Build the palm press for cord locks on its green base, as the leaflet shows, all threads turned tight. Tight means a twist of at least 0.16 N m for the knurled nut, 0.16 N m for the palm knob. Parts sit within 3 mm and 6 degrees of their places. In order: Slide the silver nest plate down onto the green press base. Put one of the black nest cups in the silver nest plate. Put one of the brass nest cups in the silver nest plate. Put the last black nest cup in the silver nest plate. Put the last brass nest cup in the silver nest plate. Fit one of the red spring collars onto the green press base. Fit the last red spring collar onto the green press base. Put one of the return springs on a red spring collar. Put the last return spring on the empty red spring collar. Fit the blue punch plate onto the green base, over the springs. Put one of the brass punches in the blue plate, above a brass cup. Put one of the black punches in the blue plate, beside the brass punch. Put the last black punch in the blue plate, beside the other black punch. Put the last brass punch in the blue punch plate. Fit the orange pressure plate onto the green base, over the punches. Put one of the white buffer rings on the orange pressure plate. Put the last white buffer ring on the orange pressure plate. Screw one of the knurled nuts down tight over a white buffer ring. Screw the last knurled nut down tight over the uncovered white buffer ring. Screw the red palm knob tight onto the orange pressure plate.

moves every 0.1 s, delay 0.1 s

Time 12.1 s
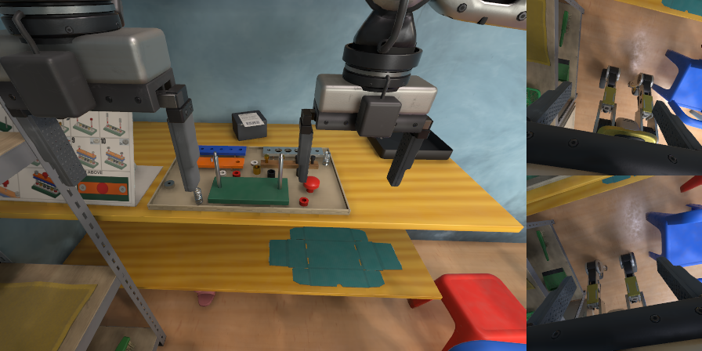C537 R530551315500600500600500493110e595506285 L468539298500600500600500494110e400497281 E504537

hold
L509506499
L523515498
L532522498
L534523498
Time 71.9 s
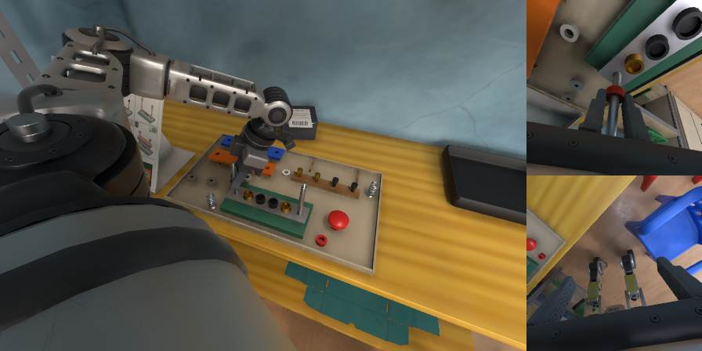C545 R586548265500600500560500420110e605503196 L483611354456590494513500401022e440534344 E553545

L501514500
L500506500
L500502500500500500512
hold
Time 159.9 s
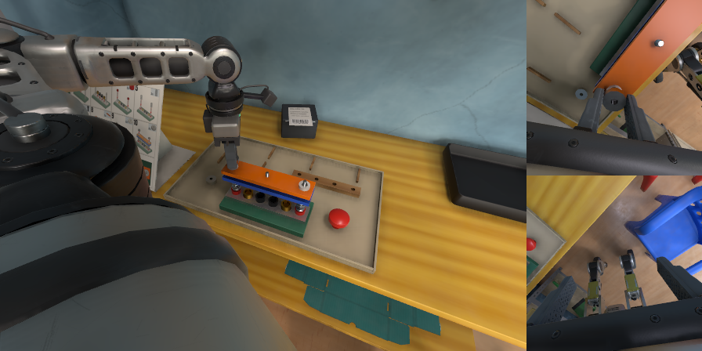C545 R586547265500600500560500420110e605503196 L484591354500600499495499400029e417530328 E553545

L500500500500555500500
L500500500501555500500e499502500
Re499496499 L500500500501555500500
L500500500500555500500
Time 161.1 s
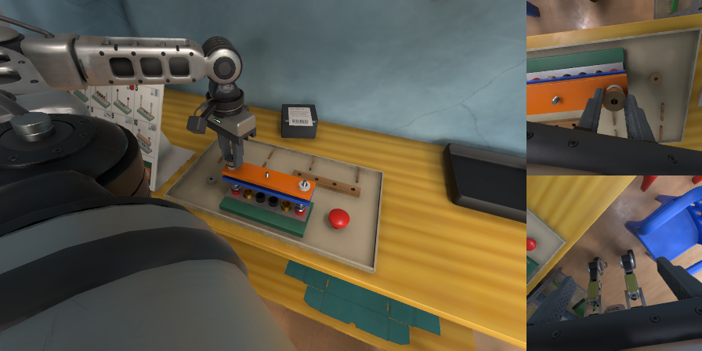C545 R586547265500600500560500420110e605503196 L484592354500600500427500568029e417529328 E553545

hold
hold
L500499500500479500510
L500499500500457500500e499502500
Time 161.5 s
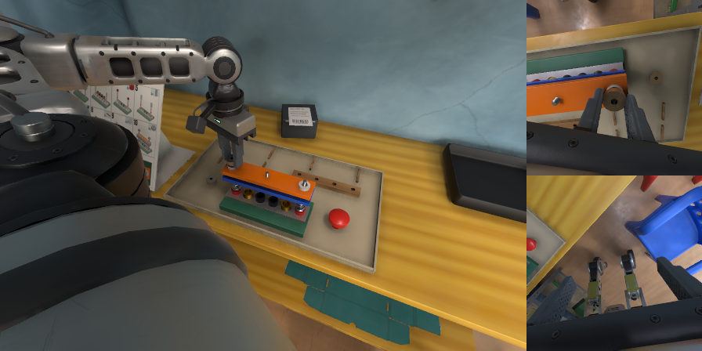C545 R586547265500600500560500420110e605503196 L484592354500600500424500565030e417529328 E553545

L500500500500450500500
L500501500500450500500
L500500500500449500500
L500500500500449500500
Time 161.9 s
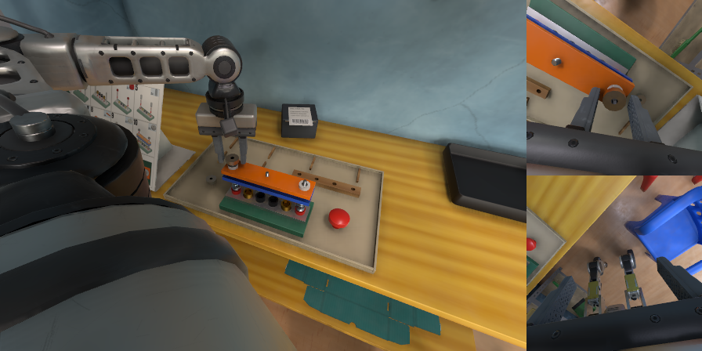C545 R586547265500600500560500420110e605502196 L484591354500600500400500496039e417529328 E553545

Re501500500 L500500500500449500500e499503500
L500500500500450500500
L500500500500450500500
L500501500500449500500
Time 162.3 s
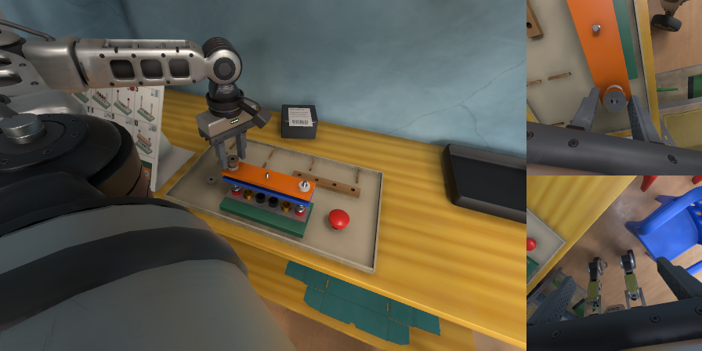C545 R586547265500600500560500420110e605503196 L484592354500600500431500428039e417530328 E553545

L500500500500449500500
L500500500500450500500
L500500500500450500500e499502501
L500500500500449500500
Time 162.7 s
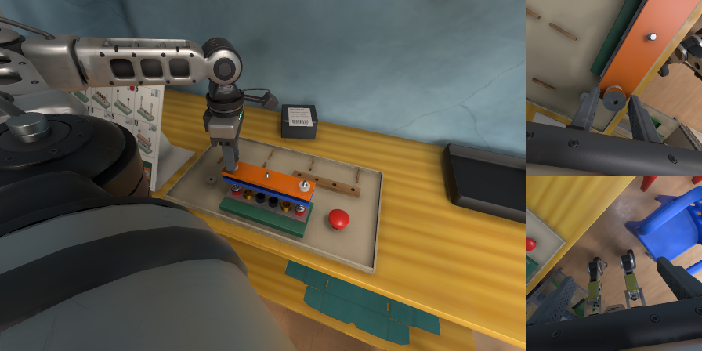C545 R586547265500600500560500420110e605503196 L484592354500600500501500400039e417529328 E553545

L500500500500449499500
L500500500500450499500
L500500500499450500500
L500500500499449500500e500502501
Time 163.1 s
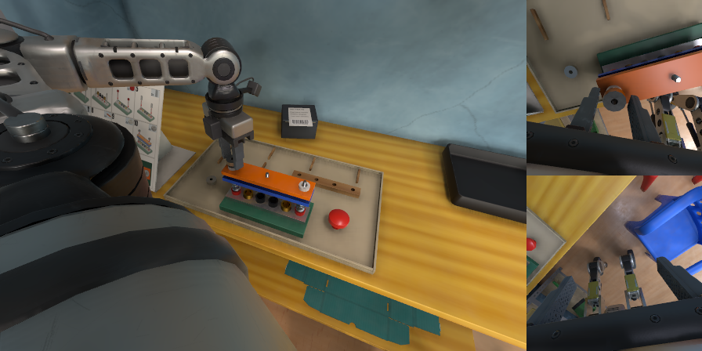C545 R586547265500600500560500420110e605503196 L484592354500600500570500429039e417530328 E553545

L500500500500449500500
L500499500500450500500
L500500500500450500500
L500500500500449500500
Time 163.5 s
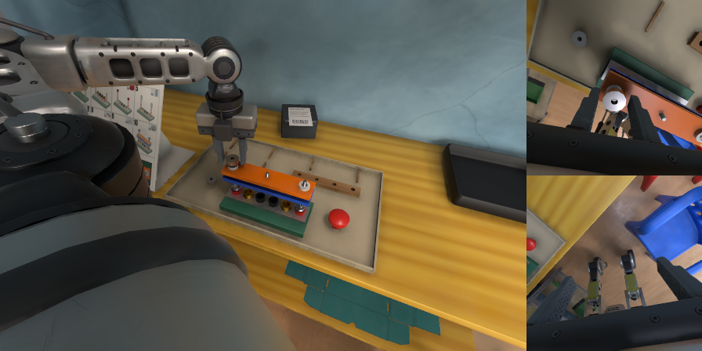C545 R586547265500600500560500420110e605503196 L484592354500600500600500497039e417530328 E553545

L500500500500449500500e499502500
L500500500500457500479
L500500500500494500500
L500500500500534500500
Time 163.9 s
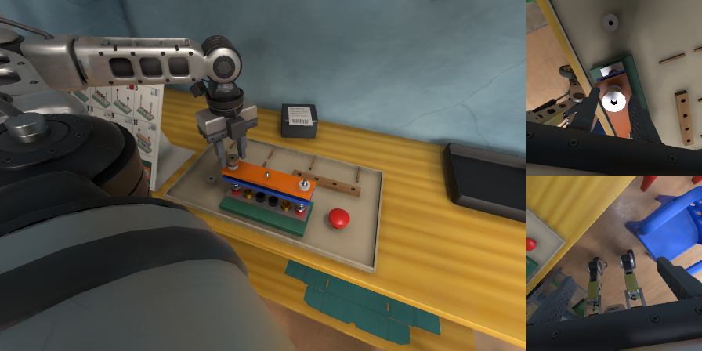C545 R586547265500600500560500420110e605503196 L483591354500600500582500557029e417530328 E553545

L500500500500552500500
L500500500500555500500
Re501500500 L500500500500555500500e500503500
L500500500500555500500
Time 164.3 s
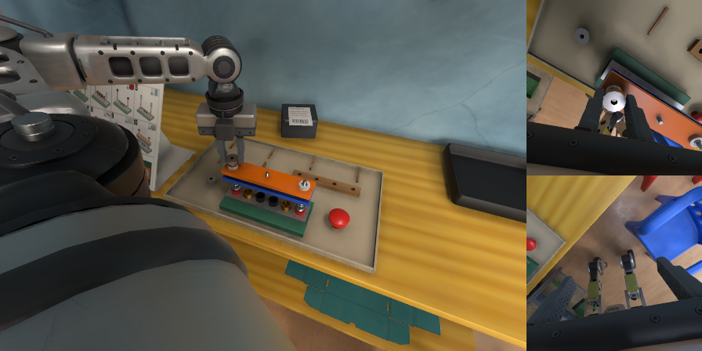C545 R586547265500600500560500420110e605503196 L484591354500600500599500485028e417529328 E553545

L500500500500555500500
L500500500500556500500
L500500500500556500500
L499500500500555500500
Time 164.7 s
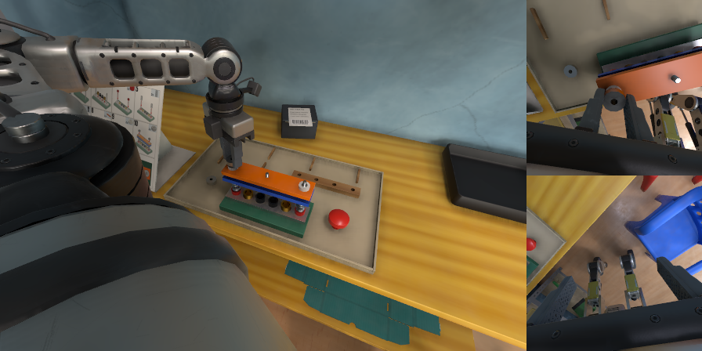C545 R586547265500600500560500420110e605503196 L484592354500600500555500416027e417530328 E553545

L499500500500555500500e499502501
L499500500500555500500
L499500500501555500500
L499500500501555500500
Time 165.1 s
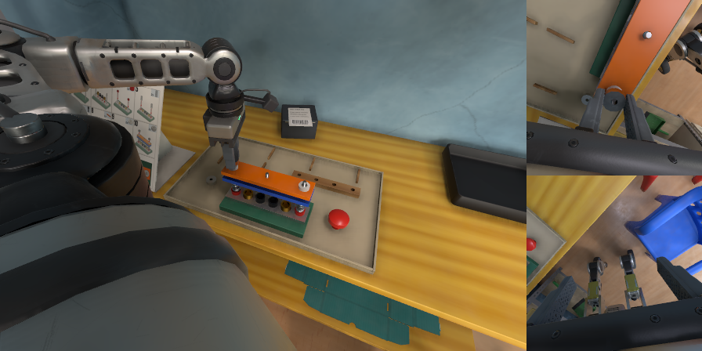C545 R586547265500600500560500420110e605503196 L484592354500600499475499403027e417530328 E553545

L499500501500555500500
L499500501500555500500e500501501
L500500501501555500500
L500500501501555500500
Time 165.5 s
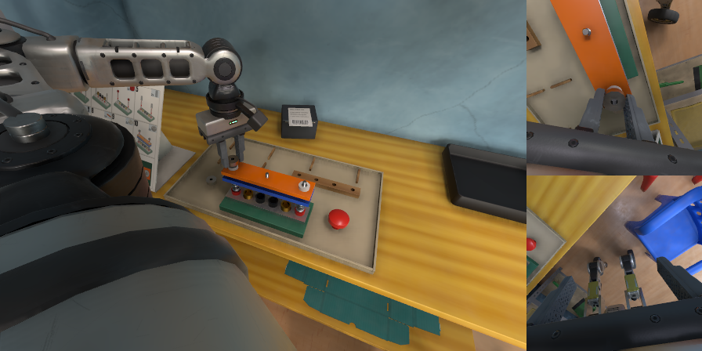C545 R586547265500600500560500420110e605503196 L484592354500600499411499453027e417530328 E553545

L500500501501555500500
L500500501501555500500e499502500
L500500501500556499500
L500500501500552499500
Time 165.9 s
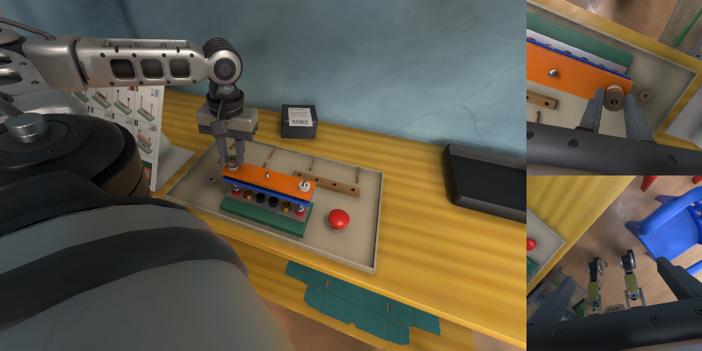C545 R586547265500600500560500420110e605503196 L484592354500600500406500535027e417530328 E553545

L500500501501532500500
hold
L500500501500502499500
hold
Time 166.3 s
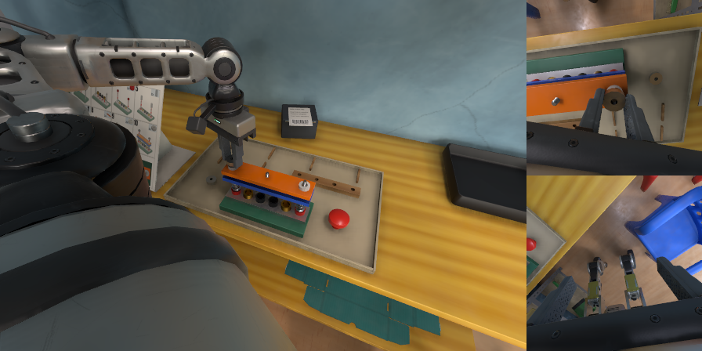C545 R586547265500600500560500420110e605503196 L483592354500600500427500568027e417529328 E553545

hold
L500500501500478500512
L500500500500457500500
L500500500500449500500e499502500
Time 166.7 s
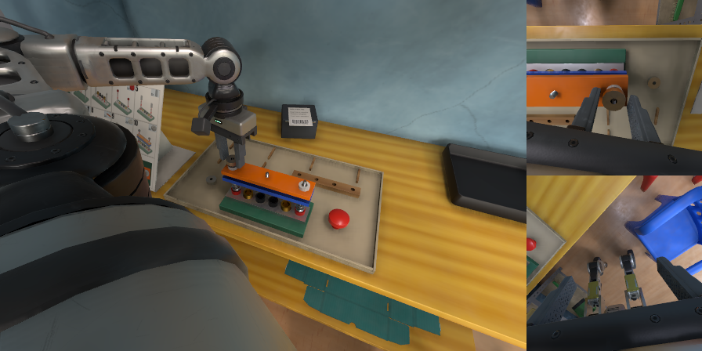C545 R586547265500600500560500420110e605503196 L483592354500600500414500550039e417529328 E553545

L500500499500449500500
L500500500500450500500
L500501500500450500500
L500500500500449500500
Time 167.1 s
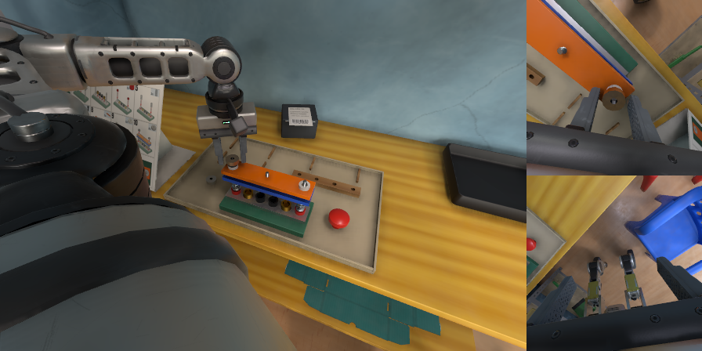C545 R586547265500600500560500420110e605503196 L483592354500600500403500476039e417529328 E553545

Re501500500 L500500500500449500500e500503500
L500500500500449500500
L501500500500450500500
L500501500499450500500
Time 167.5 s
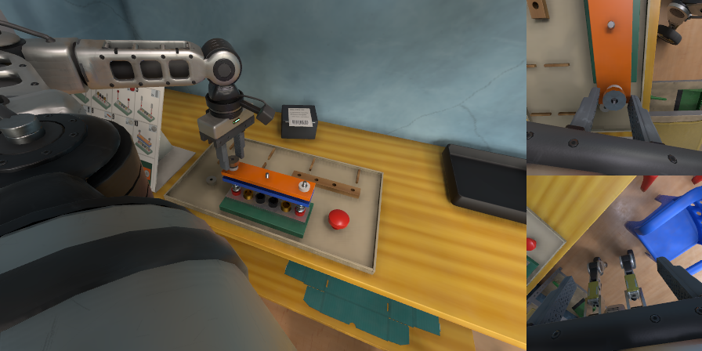C545 R586547265500600500560500420110e606504196 L483592354500600500447500415039e417530328 E553545

L500500500500449500500
L500500500500449500500
L500500500500450500500e499502500
Re499497499 L500500500500450500500
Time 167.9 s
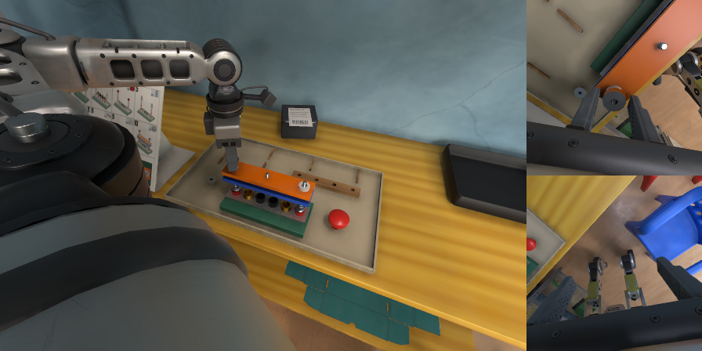C545 R586547265500600500560500420110e606504196 L484592354500600500521500402039e417530328 E553545

L500500500500449500500
L500500500500449500500
L500500500500450500500e499502500
L500500500500450499500
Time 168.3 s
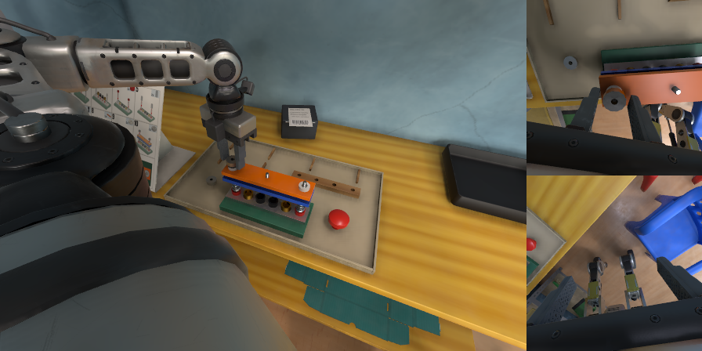C545 R586547265500600500560500420110e605503196 L484592354500600500583500444039e417530328 E553545

L500500500500449499500
L500500500499449500500
L500500500499450500500
Re500499500 L500500500500450500500e499503499
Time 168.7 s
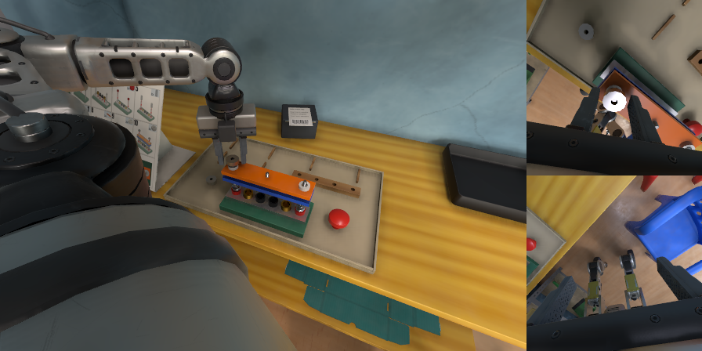C545 R586547265500600500560500420110e605503196 L484592354500600499598500517039e417529328 E553545

L500500499500456500479
L500500500500494500500
L500500500500534500500
L500500500500552500500
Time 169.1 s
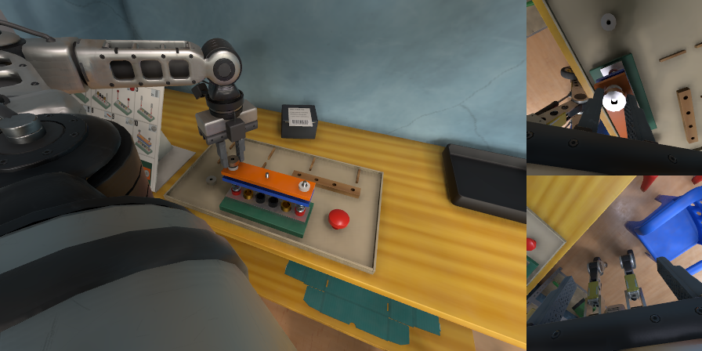C545 R586547265500600500560500420110e605503196 L484592354500600500589500546029e417530328 E553545

L500500500500555500500
L500500500500555500500e500501501
L500500500500555500500
L500500500501555500500
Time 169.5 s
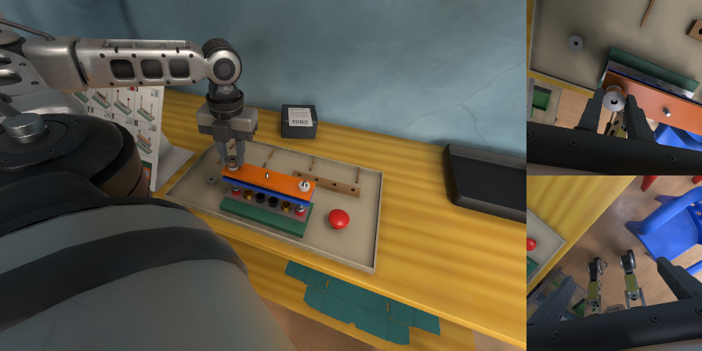C545 R586547265500600500560500420110e605503196 L484592354500600499594500466029e417530328 E553545

L500500500501555500500
L500500500500555500500e498502501
L499500500500556500500
L499500500500556500500
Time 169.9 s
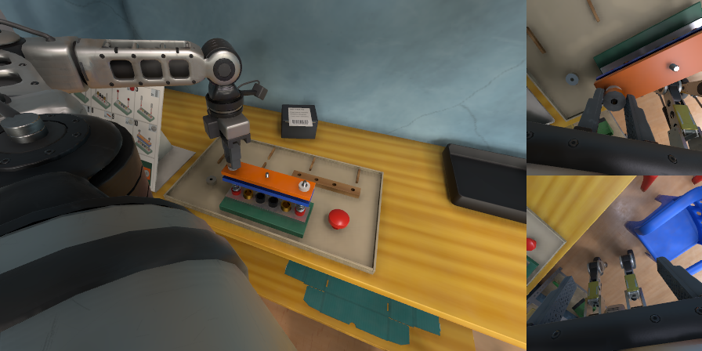C545 R586547265500600500560500420110e605503196 L484592354500600499538499407029e417530328 E553545

L500500500500555500500
L500500500501555500500
L500500500501555500500e499502501
L499500500500555500500
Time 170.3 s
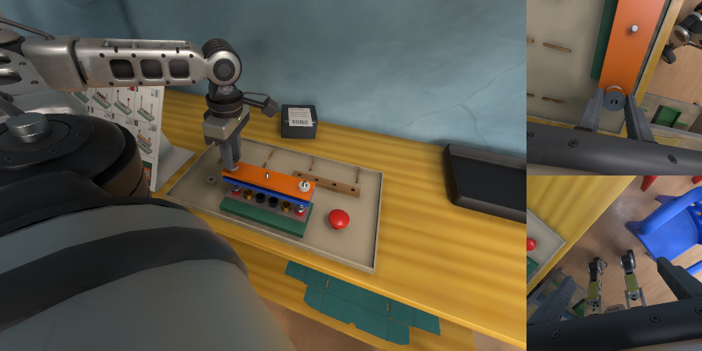C545 R586547265500600500560500420110e605503196 L484592354500600500456500410029e417530328 E553545

L500500500500555500500
L500500500501555500500
L500500500501556500500
L500500500500556500500e499501500
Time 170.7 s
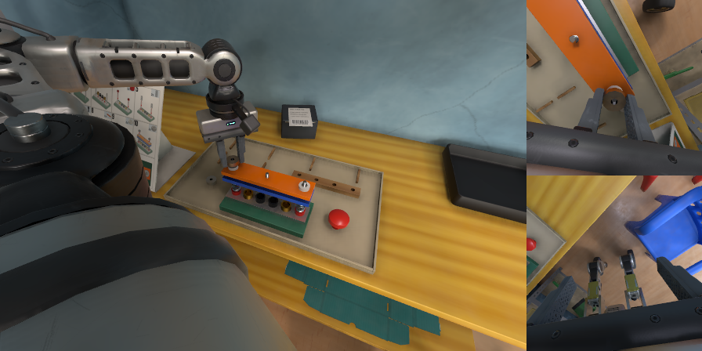C545 R586547265500600500560500420110e605503196 L484592354500600500404500472029e417530328 E553545

L500500500500555500500
L500500500500555500500
L500500500500551500500
L500500500500532500500
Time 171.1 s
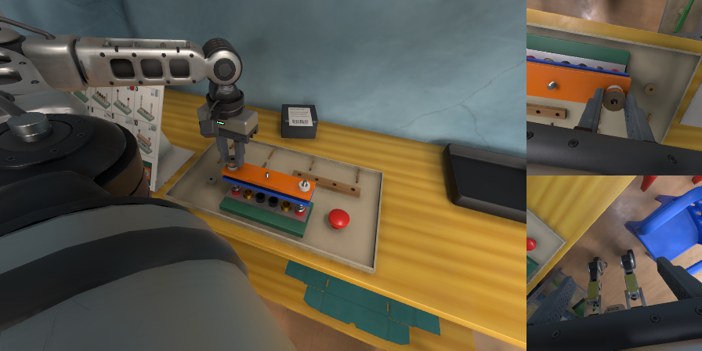C545 R586547265500600500560500420110e605503196 L484592354500600500415500552029e417529328 E553545

hold
L500500500500502500500
hold
hold
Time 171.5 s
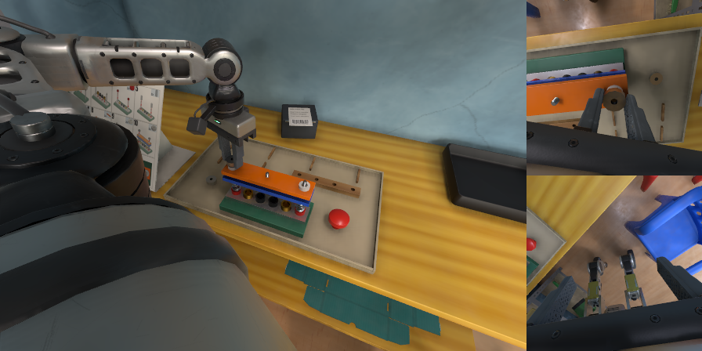C545 R586547265500600500560500420110e605503196 L484592354500600500426500568029e417529328 E553545

Re500499500 L500500500500476500510e499503499
L500500500500453500500
L500500500500446500500
L500500500500445500500
